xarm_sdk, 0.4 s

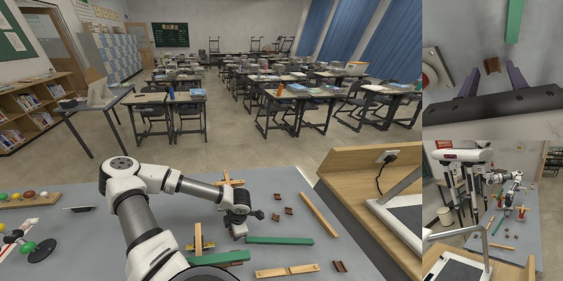R 497 -130 33, 1 0 -100, -99 -11 -1, 52. Base. Camera 257 -10 682, 80 -9 -59, -11 -99 0
arm.set_servo_cartesian([497.3, -130.1, 32.8, -179.7, 0.1, -84.0])
arm.set_gripper_position(401)
base.move(0.0, 0.0, 0.0)

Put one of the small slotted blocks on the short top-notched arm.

arm.set_servo_cartesian([497.1, -130.1, 16.1, -179.6, 0.1, -84.0])
